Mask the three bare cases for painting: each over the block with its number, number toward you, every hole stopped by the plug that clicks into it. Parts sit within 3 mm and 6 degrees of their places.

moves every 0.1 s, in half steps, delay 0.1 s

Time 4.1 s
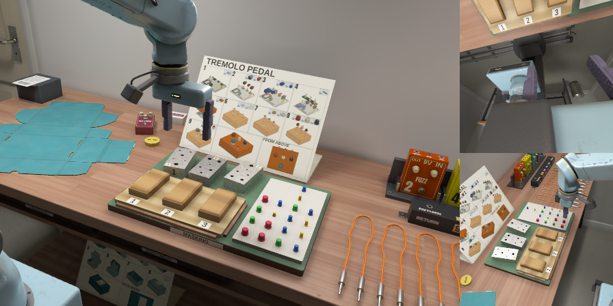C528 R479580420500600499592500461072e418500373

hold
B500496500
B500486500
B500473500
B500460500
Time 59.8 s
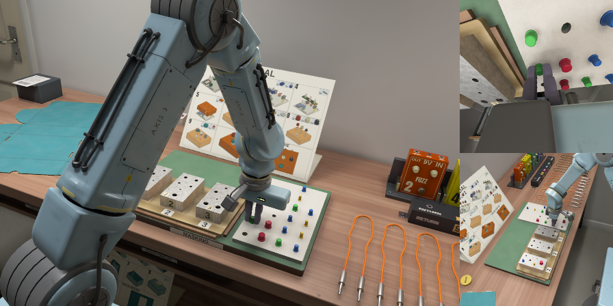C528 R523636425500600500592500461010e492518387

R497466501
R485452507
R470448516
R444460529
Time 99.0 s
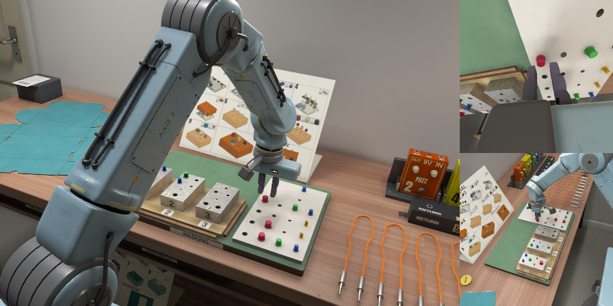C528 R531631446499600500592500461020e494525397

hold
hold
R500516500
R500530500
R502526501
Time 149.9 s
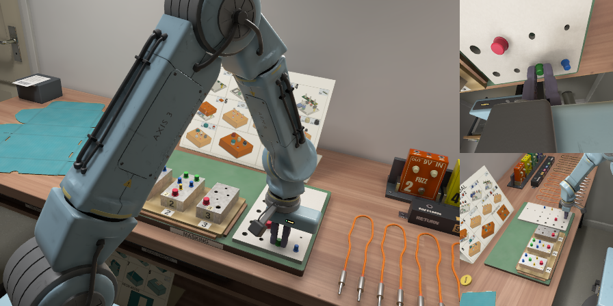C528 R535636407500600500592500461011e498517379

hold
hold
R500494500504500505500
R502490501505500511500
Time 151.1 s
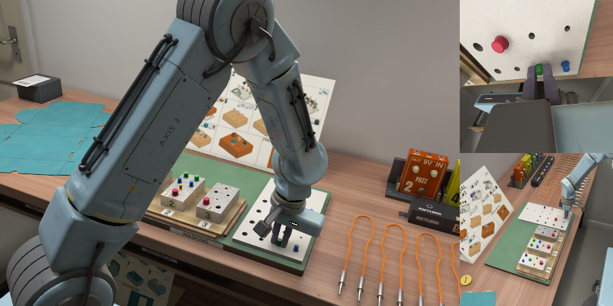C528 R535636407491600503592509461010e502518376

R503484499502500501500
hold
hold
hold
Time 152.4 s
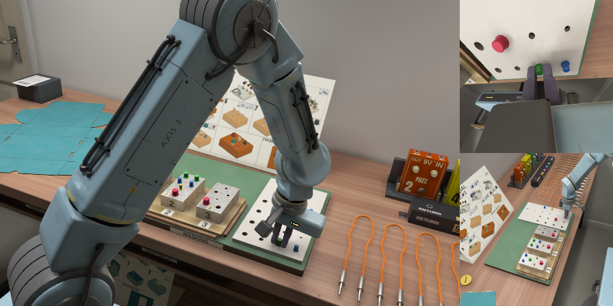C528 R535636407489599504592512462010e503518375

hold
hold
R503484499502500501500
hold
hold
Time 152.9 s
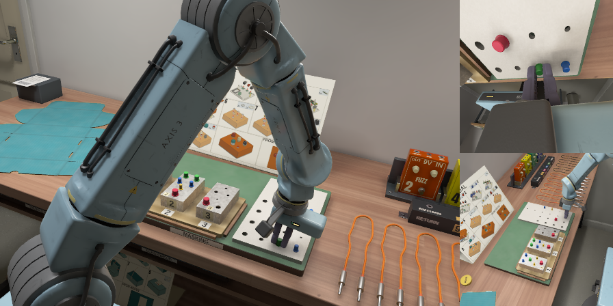C528 R535636407488599505591513462010e504518374

R503484499502500501500
hold
hold
hold
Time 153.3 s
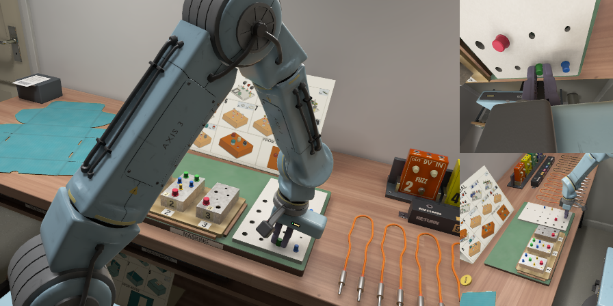C528 R536636407487599505591514462010e504518374

R503484499502500501500
hold
R502484501502502501500
hold
R503484499502500501500
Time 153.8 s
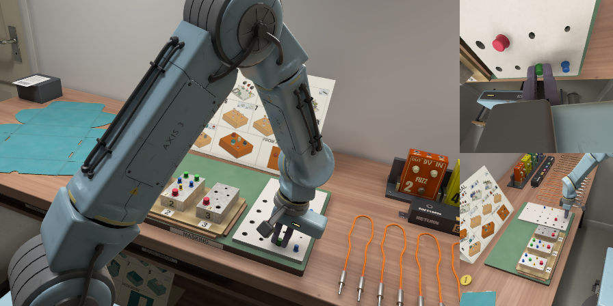C528 R536636407486599505591515461010e505518374

hold
hold
R502484501502500501500
hold
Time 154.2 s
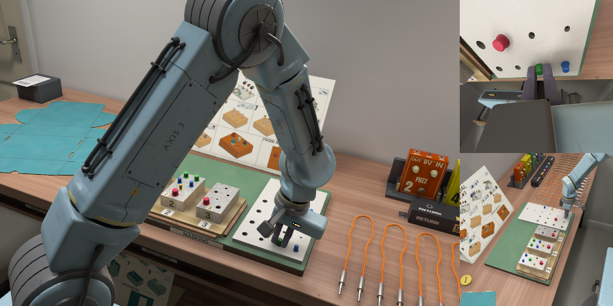C528 R536636407485599506591516461010e505518373

hold
hold
R502484501502500501500
hold
hold
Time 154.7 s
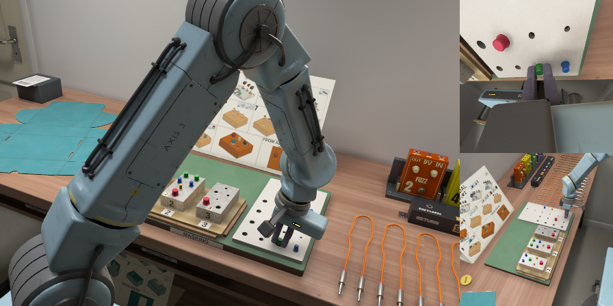C528 R536635407484599506591517461010e505519373

hold
R502486501
R502486501502500501500
hold
R502486501502500501500
hold
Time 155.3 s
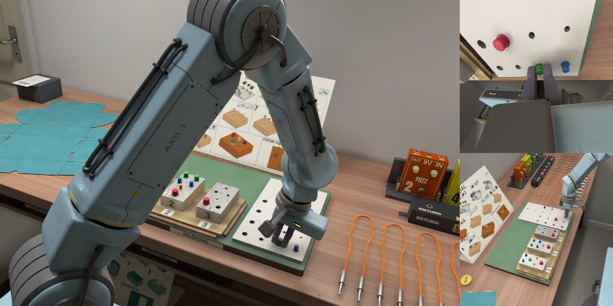C528 R536635407483598506591518461010e506519373

hold
R502486501502500501500
hold
hold
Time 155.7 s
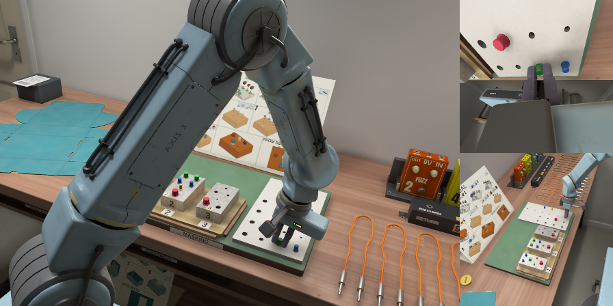C528 R536635407483598507590519461010e506519372

hold
R500486500
hold
R500486500502500501500
hold
R500486500502500501500
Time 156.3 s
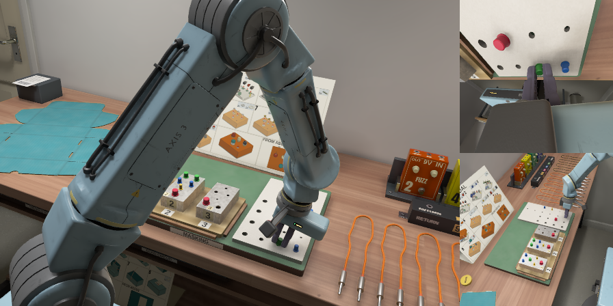C528 R536635407482598507590519462010e506519372

hold
hold
hold
R500486500502500501500
hold
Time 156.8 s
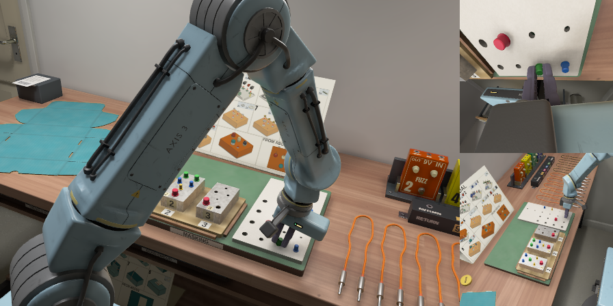C528 R536635407481598508590520462010e507519372

hold
R500492500
R501504498501500503500
hold
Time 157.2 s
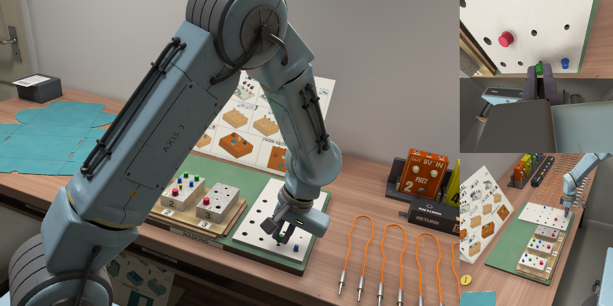C528 R536633407481598509590521462010e506518371

hold
R498500499499500502500
hold
hold
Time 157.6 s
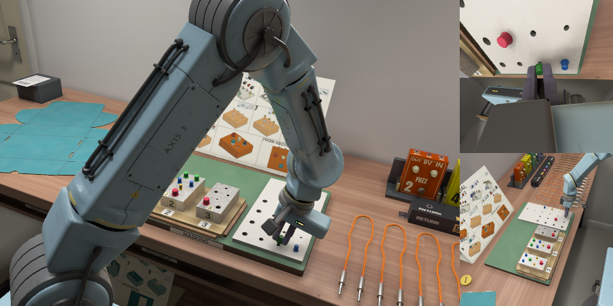C528 R536633407480598509590522462010e507519371

R500492500495500487500
R496484502489500473500
R484474513491500477500
R473470525495500489500
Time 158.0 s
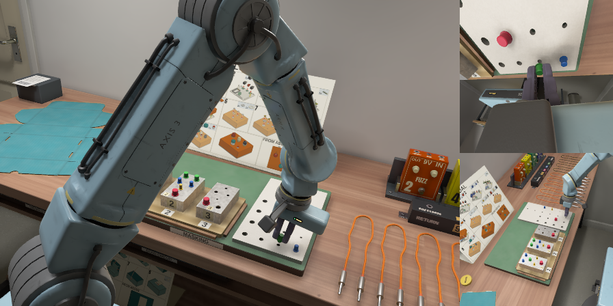C528 R536632407489599505591512461010e501516373

R455466544
R438468562498500496500
R428478569498500496500
R426492573498500496500
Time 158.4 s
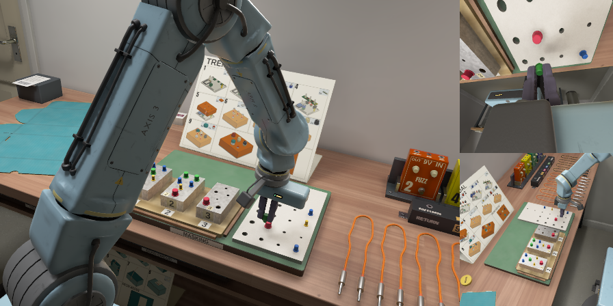C528 R526625416495600502592505461010e490512376

R427498574
R426500573499500497500
R436502561498500496500
R449502550
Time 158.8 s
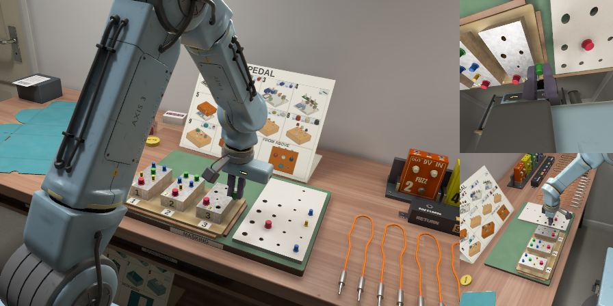C528 R510624432498600501592502461010e481512384

R466502535
R479502520500500500500
R489502509
hold
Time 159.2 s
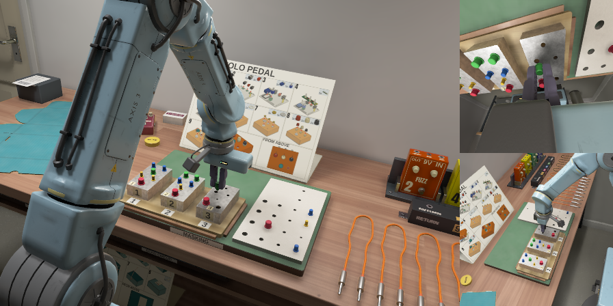C528 R501624440499600500592501461010e477514389

hold
hold
hold
R500506500
R502512501
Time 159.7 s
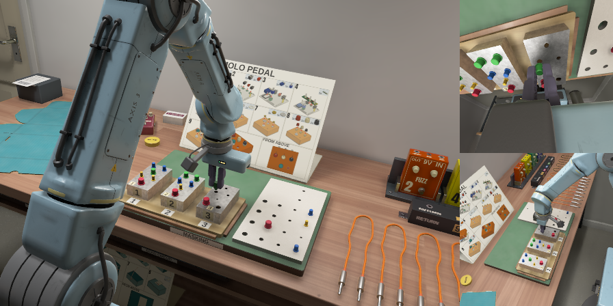C528 R501625441499600500592501461010e477514389

R502514501
R500514500
R500522500
R500528500
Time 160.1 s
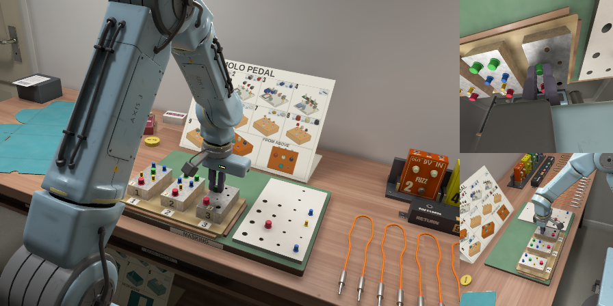C528 R501628441499600500592501461010e477515391

R500526500
hold
R500512500
R500504500
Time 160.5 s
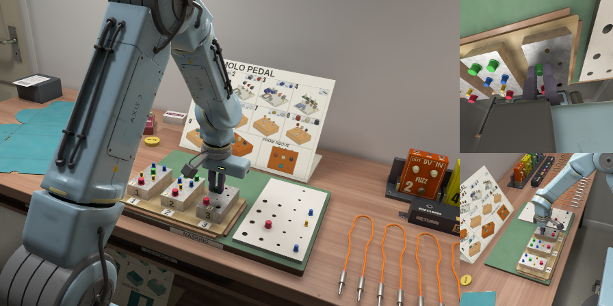C528 R501628441500600500592500461010e477515392

R500502500500500500500
hold
hold
R500502500500500500510
R500502500500500500506
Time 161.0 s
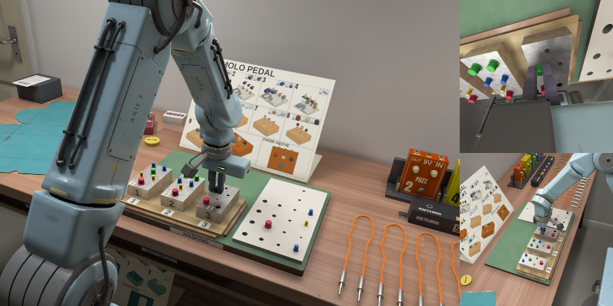C528 R501628441500600500592500461010e477515392

hold
hold
R500492500
R497476501
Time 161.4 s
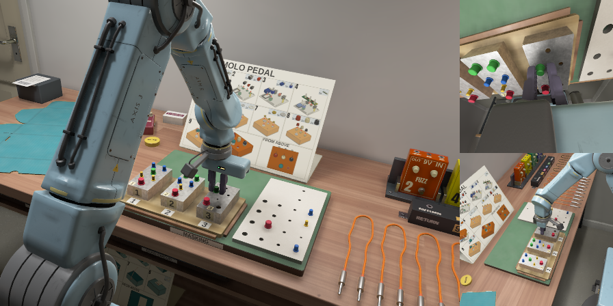C528 R501628441500600500592500461016e477515392

R511464495
R541462487
R571472478500500500497
R589484474
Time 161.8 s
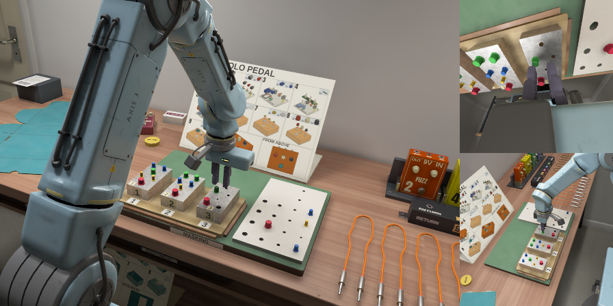C528 R505621440500600500592500461016e477513387

R598492470
R600498467
R600506467
R601514470
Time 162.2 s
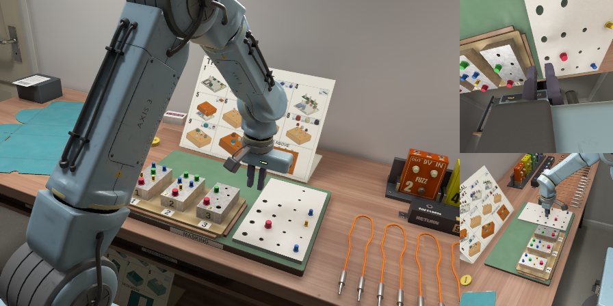C528 R525619433500600500592500461013e486514384

R593528471
R586544474
R571548478
R549542485
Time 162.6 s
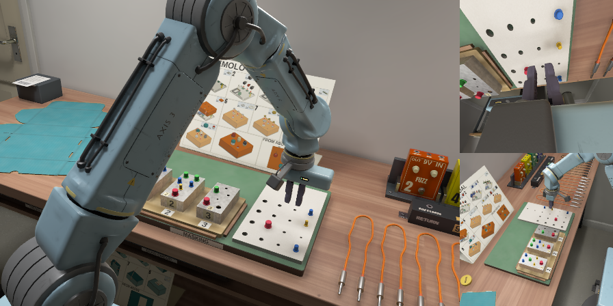C528 R548627426500600500592500461013e502523385

R526526491
R508510498
R501502498
R500500500
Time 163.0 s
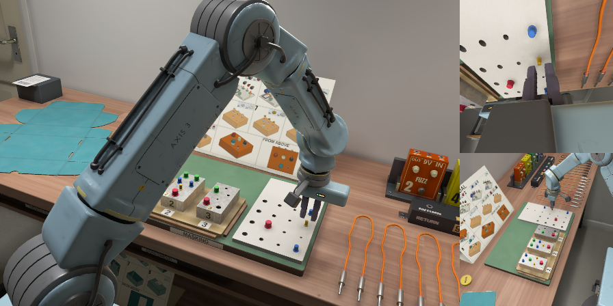C528 R553631424500600500592500461013e506525386

hold
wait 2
R500516500
R500530500
R502526501
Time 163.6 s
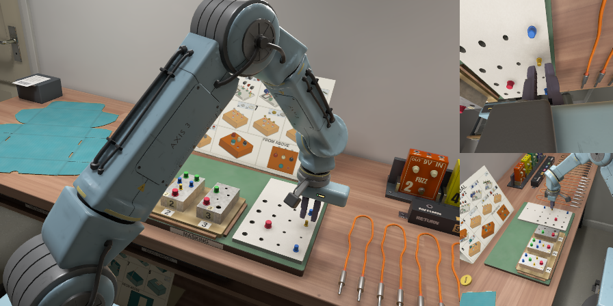C528 R553633424500600500592500461013e506526386

R503512499500500500487
hold
R503502499
hold
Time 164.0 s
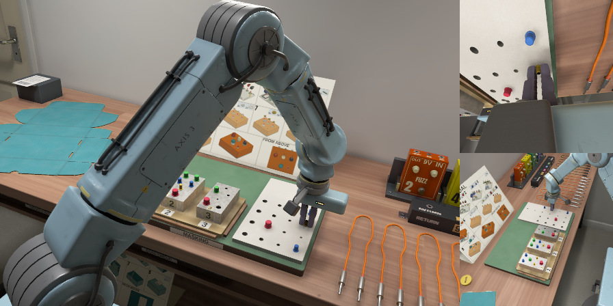C528 R553636424500600500592500461006e508527387

hold
hold
R500484500
R494468501
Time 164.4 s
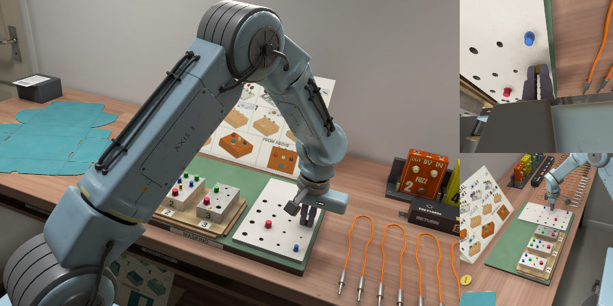C528 R554636424500600500592500461005e508528387

R473458503
R447458510
R422462514
R404470516
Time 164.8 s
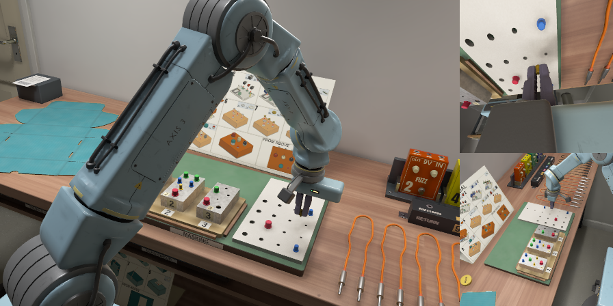C528 R548628425500600500592500461005e502522385

R398482517
R395494518
R395500518
R398502517
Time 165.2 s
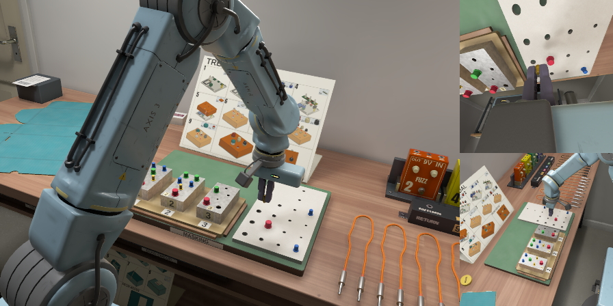C528 R526624429500600500592500461005e488515384

R414502516
R430502513
R450502509
R468504505
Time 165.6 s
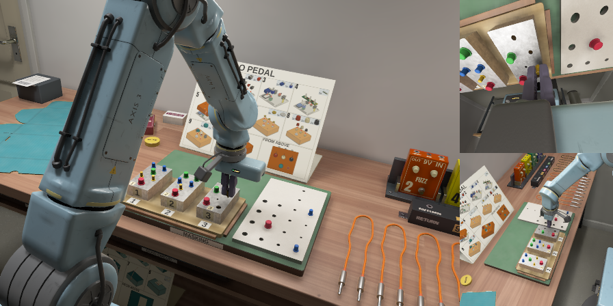C528 R507624432500600500592500461005e478512385

R486504503
hold
hold
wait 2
R500504500
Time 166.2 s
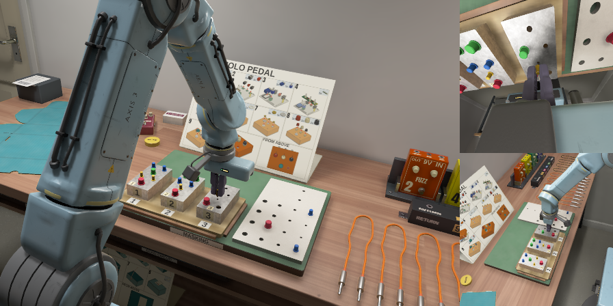C528 R503625433500600500592500461005e477512385

R500510500
R500514500
R502516501
R502520501
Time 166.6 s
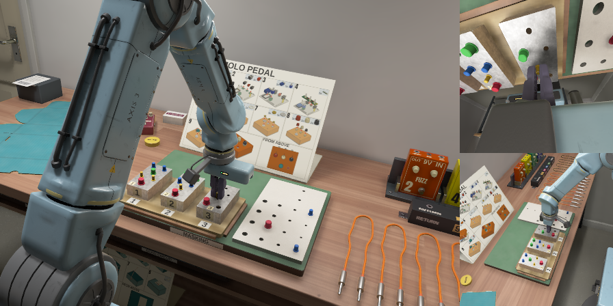C528 R503627433500600500592500461005e477512387

R500524500
R502524501
hold
R500512500
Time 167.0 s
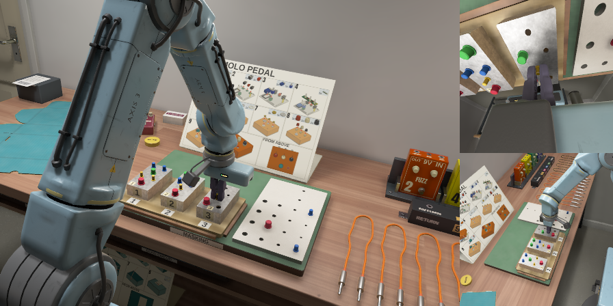C528 R503628433500600501592500461005e478513388

R500502500
hold
R500500500
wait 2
R500500500500500500510
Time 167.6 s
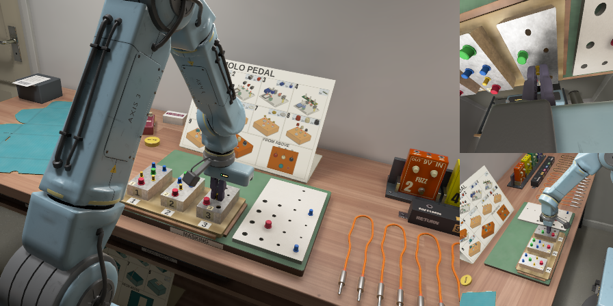C528 R503628433500600500592500461006e478513387

R500500500500500500508
hold
hold
R500492500
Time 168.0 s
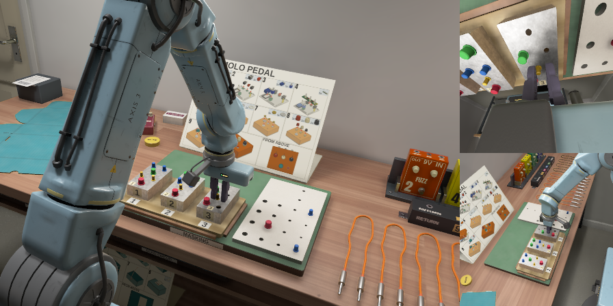C528 R503628433500600500592500461014e478513387

R499474502
R513466502
R543470501
R574480502
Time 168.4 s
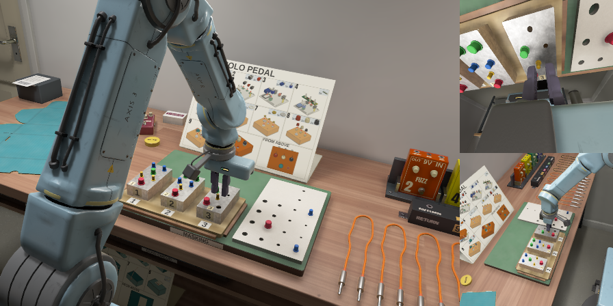C528 R503623433500600500592500461014e477511385

R593490503
R603496503
R604500504
R604504504
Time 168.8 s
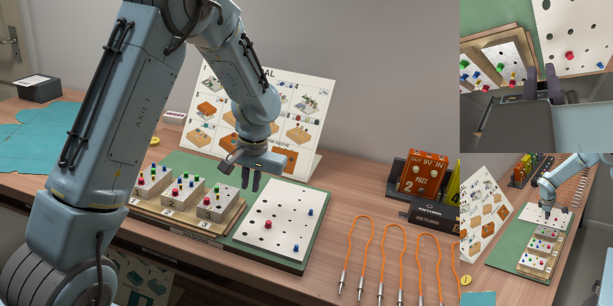C528 R523620434500600500592500461014e485514385

R604510504
R598522502
R591538502
R574546502
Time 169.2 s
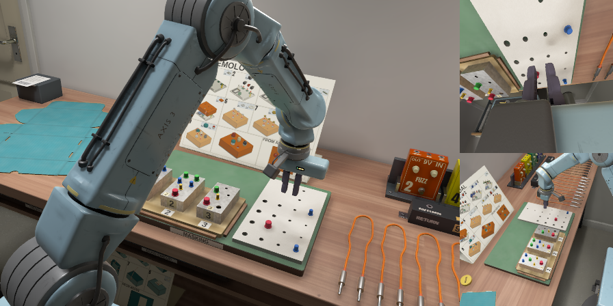C528 R545623435500600500592500461014e499522388

R549540502
R528526502
hold
hold
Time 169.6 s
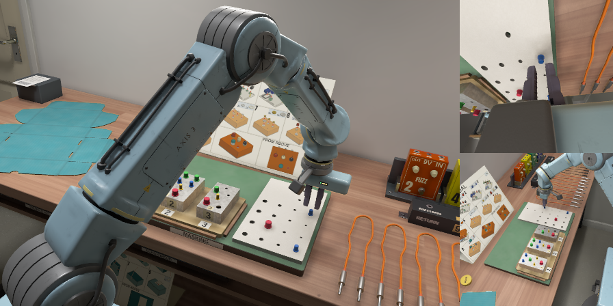C528 R557631435500600500592500461014e508531392

hold
R500500500
hold
hold
R500516500
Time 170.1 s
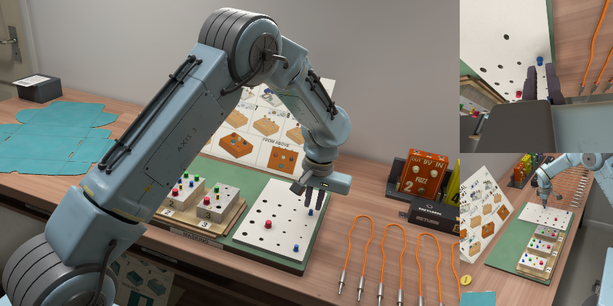C528 R557632435500600500592500461014e508531392

R502530501
R502528501
R501512498500500500486
R501504498
